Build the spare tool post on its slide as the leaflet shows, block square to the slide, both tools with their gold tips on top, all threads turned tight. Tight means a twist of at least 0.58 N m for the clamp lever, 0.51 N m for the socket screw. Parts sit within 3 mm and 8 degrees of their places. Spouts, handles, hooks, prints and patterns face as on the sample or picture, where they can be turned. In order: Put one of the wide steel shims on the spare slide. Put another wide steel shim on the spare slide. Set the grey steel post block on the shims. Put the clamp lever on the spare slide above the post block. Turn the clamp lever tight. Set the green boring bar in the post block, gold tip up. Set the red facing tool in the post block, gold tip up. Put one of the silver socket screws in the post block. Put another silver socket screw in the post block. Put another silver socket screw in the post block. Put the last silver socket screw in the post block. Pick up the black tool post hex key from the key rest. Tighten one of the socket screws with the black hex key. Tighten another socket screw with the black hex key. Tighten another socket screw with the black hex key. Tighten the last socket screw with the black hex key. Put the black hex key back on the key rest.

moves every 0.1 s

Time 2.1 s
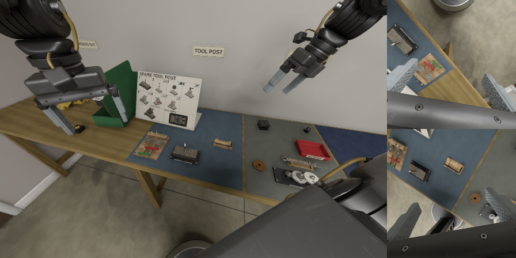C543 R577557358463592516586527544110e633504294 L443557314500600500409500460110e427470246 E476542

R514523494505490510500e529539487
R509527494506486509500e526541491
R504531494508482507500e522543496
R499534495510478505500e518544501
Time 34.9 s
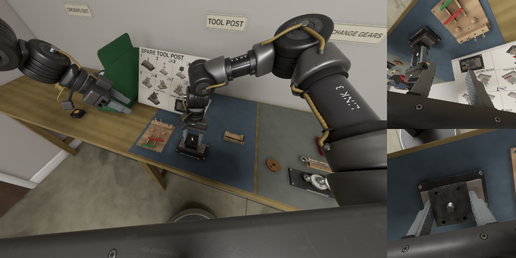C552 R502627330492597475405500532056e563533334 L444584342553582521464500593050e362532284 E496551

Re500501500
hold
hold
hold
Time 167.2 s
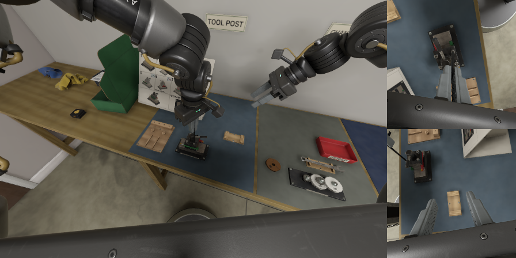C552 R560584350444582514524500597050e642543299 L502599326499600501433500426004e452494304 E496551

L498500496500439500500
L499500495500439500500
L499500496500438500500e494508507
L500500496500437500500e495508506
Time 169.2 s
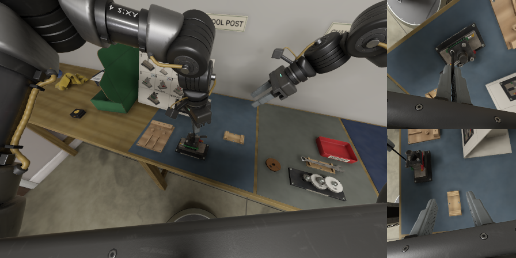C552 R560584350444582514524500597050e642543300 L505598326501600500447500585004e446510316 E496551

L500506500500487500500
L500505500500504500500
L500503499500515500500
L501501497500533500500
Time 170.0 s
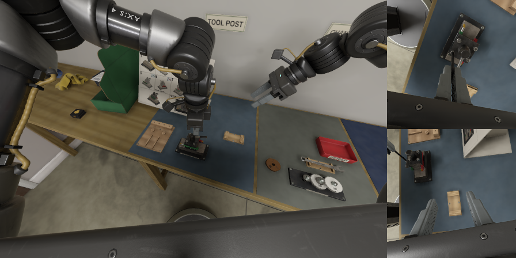C552 R560584350444582514524500597050e642543300 L505600324501600500520500598004e447509315 E496551

L497500496500560500500e503489493
L497500497500561500500e504488493
L496500498500560501500
L496500498500561501500
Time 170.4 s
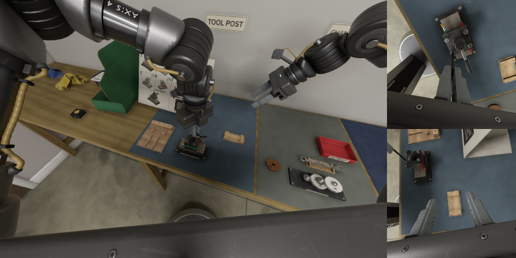C552 R560584350444582514524500597050e642543300 L504601323501600499588500548004e448504313 E496551

L496500499501561500500
L495500500500560500500e504488491
L496500501500560500500e505487490
L496500502501560500500e506489491
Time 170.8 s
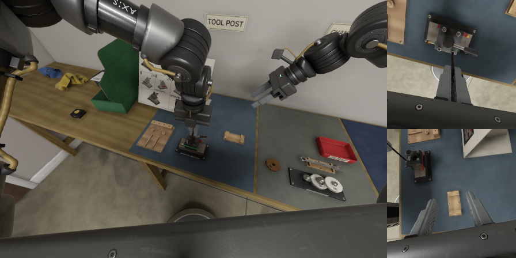C552 R560584350444582514524500597050e642543300 L503600323500600499593500464004e449499309 E496551

L497500503501560500500e506490491
L497500504500561500500
L498500504501561500500
L499500504501561500500
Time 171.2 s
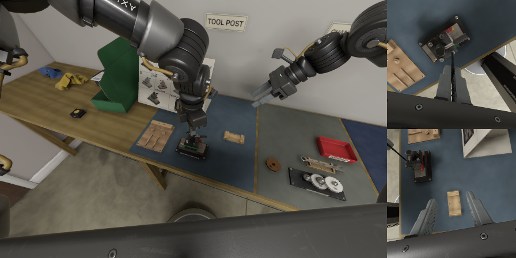C552 R560583350444582514524500597050e642542300 L502600324499600500532500405004e451496306 E496551

L500500504501560500500e511490491
L501500504501560500500e508493493
L502500504501560500500e504499498
L503500503500560500500e503501500
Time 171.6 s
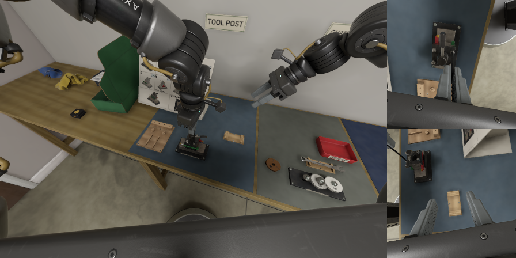C552 R560584350444582514524500597050e642543300 L502600326499600501448501414004e454493304 E496551

L503500503500560500500e502501501
L504500502500561500500e500502502
L504500501500557499500
L502500500500536499500
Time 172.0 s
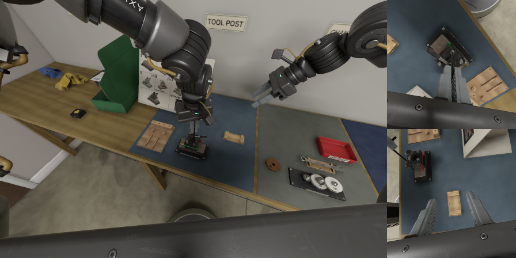C552 R560584350444582514524500597050e642543300 L503601327500600501402500482004e455494304 E496551

L501500500
hold
L500500500500500500500
hold
hold
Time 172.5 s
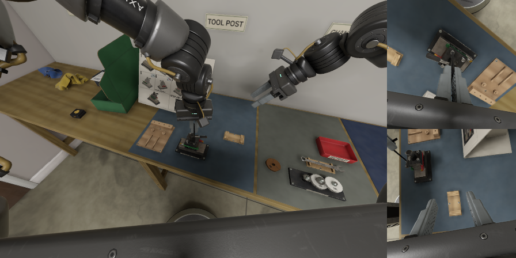C552 R560584350444582514524500597050e642543300 L504601327500600501400500495004e455493303 E496551

L500496500
L500493500500496500500
L498494500500476500500
L496498499500453500500
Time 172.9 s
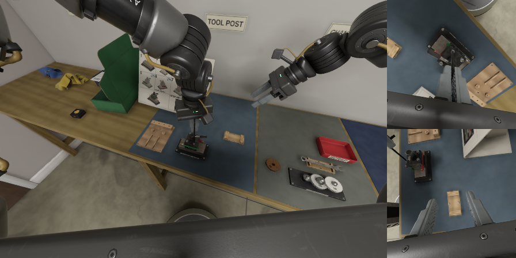C552 R560584350444582514524500597050e642543300 L503599327500600501404500472004e454493303 E496551

L496500498500441500500
L496501498500439500500e492508508
L497500497500438500500e492507507
L498500496500438500500
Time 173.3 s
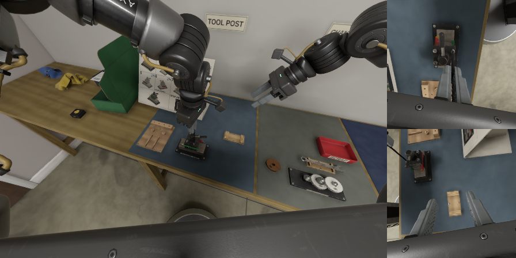C552 R560584350444582514524500597050e642543300 L502599326499600501461501408004e450496306 E496551

L499500495500438500500
L499500496500439500500
L500500496500438500500e496508506
L501500496500438500500
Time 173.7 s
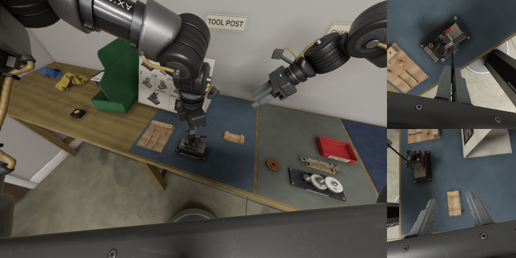C552 R560584350444582514524500597050e642543299 L502599324499600500546501411004e447500310 E496551

L502500496500438500500
L503500497499438500500
L503500498499439500500
L504500499500439501500e500508505
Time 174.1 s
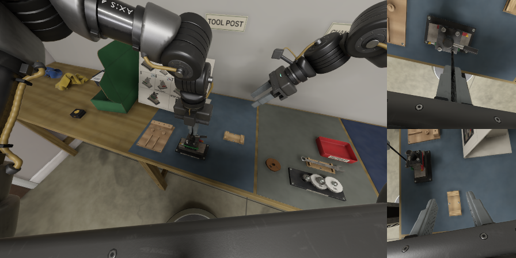C552 R560584350444582514524500597050e642543300 L503599323500600499598500481004e446505313 E496551

L504500499500438501500e501508505
L505499500500438500500e500510506
L504499501500438500500e499511506
L503500502500438500500e499511506
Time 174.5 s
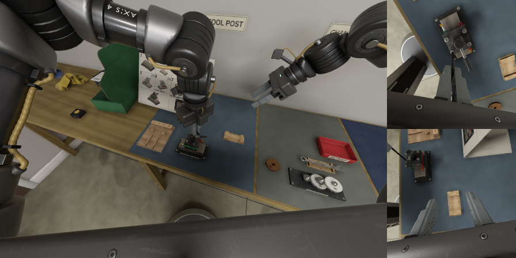C552 R560584350444582514524500597050e642543300 L505599323500600499577500564004e446509316 E496551

L502501503500438500500e500507503
L502500503500438500500e501501500
L501500504500438500500
L501499504500438500500e501498499
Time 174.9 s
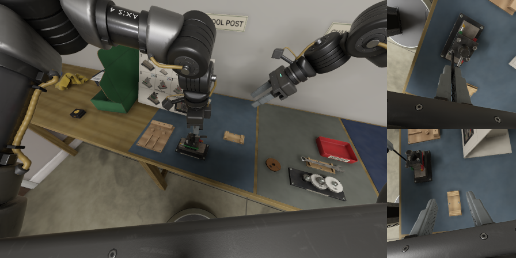C552 R560583351444582514524500597050e642543300 L506599325501600500498500600004e446511317 E496551

L499500504499438500500e500498499
L498500503499443500500e499503502
L499503502500463500500
L499506501
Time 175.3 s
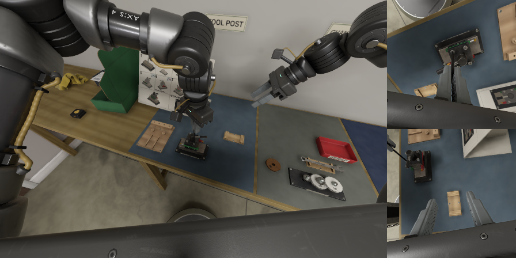C552 R560584350444582514524500597050e642543300 L505600326501600500437500578004e446512317 E496551

L500505499500504500500
L500502498500515500500
L501501497500533500500
L501501496500550500500e503490495
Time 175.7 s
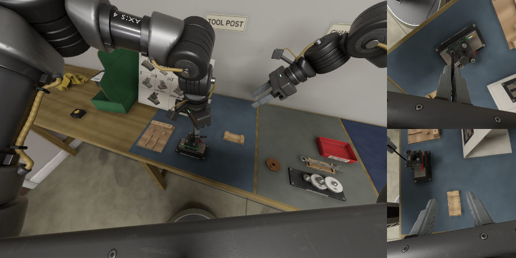C552 R560584350444582514524500597050e642543300 L506601325501600500466500594004e446513317 E496551

L500501496500559500500e504488493
L499501496500560500500e502493496
L498501496500560500500
L498501496500561500500
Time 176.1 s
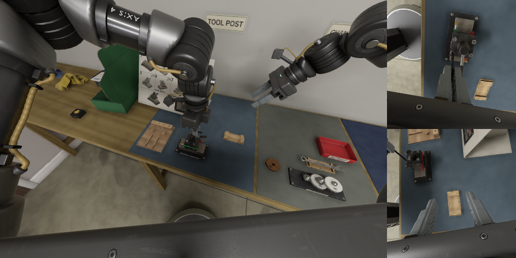C552 R560584350444582514524500597050e642543300 L505601324501600499550500587004e447509315 E496551

L497501497500561500500
L496501497500561500500
L496501498500560500500e504488492
L496501499500560501500
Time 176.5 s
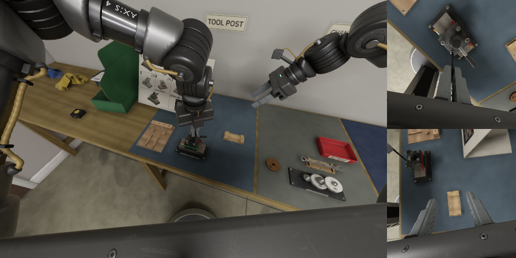C552 R560584350444582514524500597050e642543300 L504601323500600499598500518004e447505313 E496551

L496501500500561501500
L495501501500561500500
L496501502500561500500e504489492
L496501503500560500500e506488491
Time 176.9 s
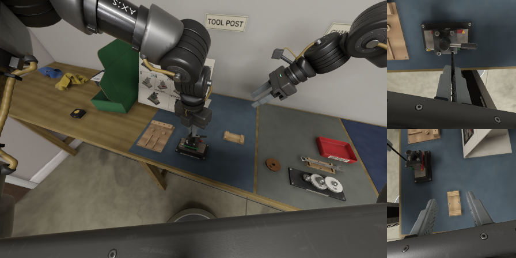C552 R560584350444582514524500597050e642543300 L502601323499600499576500435004e449500310 E496551

L497501503501560500500e507489491
L498501504501560500500
L499500504500561500500
L500500505500560500500
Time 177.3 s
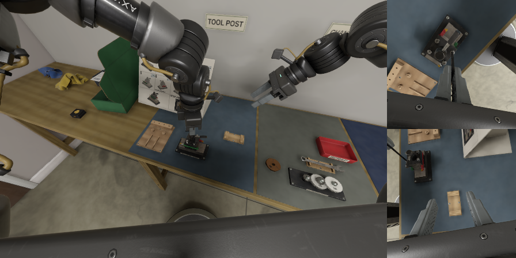C552 R560584350444582514524500597050e642543300 L502601325499600500500500400004e451496306 E496551

L501500504501560500500e510491490
L502500504501560500500e510493492
L503500503501560500500e505498498
L503500503500560500500
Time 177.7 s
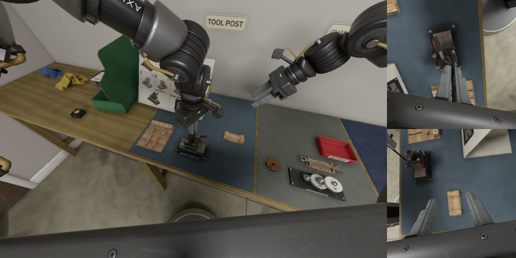C552 R560584351444582514524500597050e642543300 L502601326499600501424500435004e454494304 E496551

L504501502500561499500
L504500501500557499500
L503500500501537500500
hold
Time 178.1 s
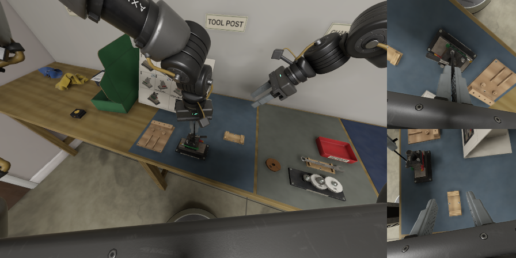C552 R560584350444582514524500597050e642543300 L504601327500600501400500495004e457492302 E496551

hold
hold
L500497500500500499500
L499493500500496499500
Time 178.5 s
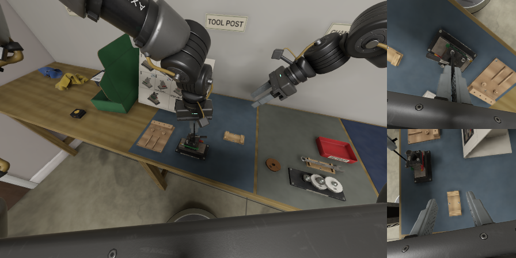C552 R560584350444582514524500597050e642543300 L504600327500600501400500495004e457492301 E496551

L498494500500475499500
L497498499500453500500
L496500498500441500500e493506507
L496500498500439500500e493506506
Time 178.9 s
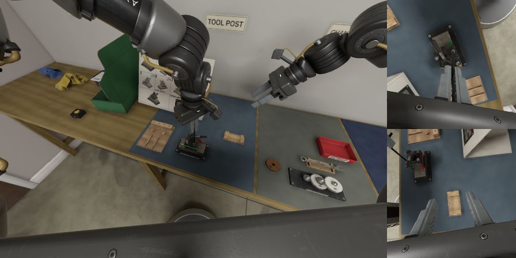C552 R560584350444582514524500597050e642543299 L502599326500600502425501434004e453493303 E496551

L497500497499439500500e492508507
L498500496499438500500
L499499496500438500500
L499500495500438501500
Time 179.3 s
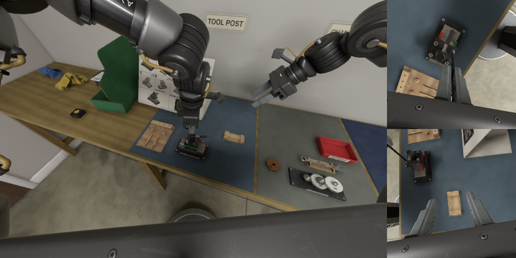C552 R560583350444582514524500597050e642542300 L502599325499600501503501400004e450496307 E496551

L500500496500438501500
L501500496500438500500e496509507
L502500497500439500500e496508507
L503500497500439500500
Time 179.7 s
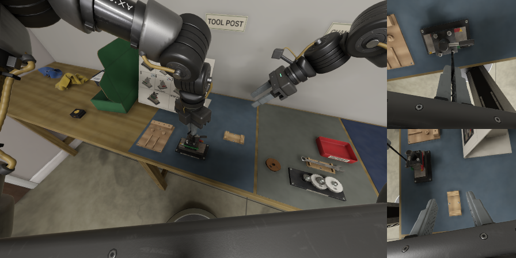C552 R560584350444582514524500597050e642543300 L502599323499600499580500440004e448500310 E496551

L504500498500438500500
L504500498500438500500e498511507
L504500499500438500500e499510506
L504500500500439500500e499510506
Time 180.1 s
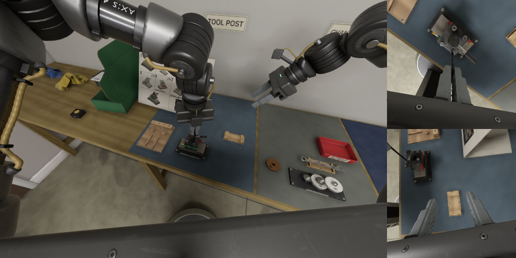C552 R560584350444582514524500597050e642543300 L504599323500600499597500524004e447505313 E496551

L504500501499438500500e499511507
L503500503499438500500e499511506
L502500503500439500500
L501500503500438501500
